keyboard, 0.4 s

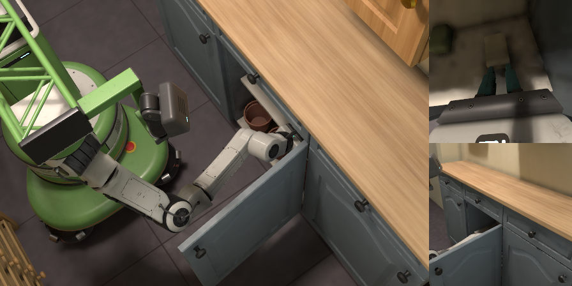R 125 1768 788, 63 65 43, 57 0 -82, 24. Camera 1793, -9 91 40, 99 10 0

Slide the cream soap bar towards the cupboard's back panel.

> d38 w26
